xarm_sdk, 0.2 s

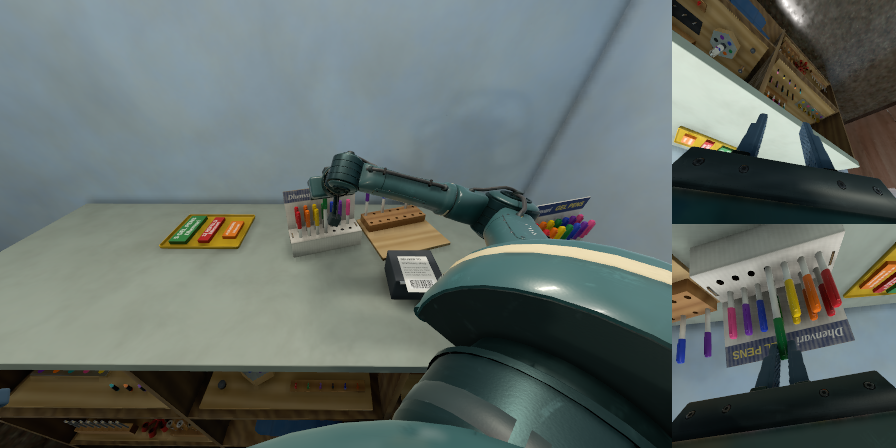R 548 -394 194, 73 -30 -62, 39 92 2, 12. L 467 244 138, 42 -7 -90, 17 99 0, 46. Base. Head -40 36. Camera 97 -56 494, 62 -52 -58, -64 -77 0
right.set_servo_cartesian([547.6, -394.3, 194.0, 178.6, 51.8, 155.8])
right.set_gripper_position(90)
left.set_servo_cartesian([466.8, 243.8, 138.5, 179.9, 25.2, 170.1])
left.set_gripper_position(352)
base.move(0.0, 0.0, 0.0)
head.move(-40.0, 35.6)

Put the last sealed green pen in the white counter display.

right.set_servo_cartesian([548.1, -394.4, 179.5, 178.5, 51.8, 155.8])
right.set_gripper_position(69)
left.set_servo_cartesian([466.7, 243.8, 138.5, 179.9, 25.2, 170.1])
base.move(0.0, 0.1, 0.0)
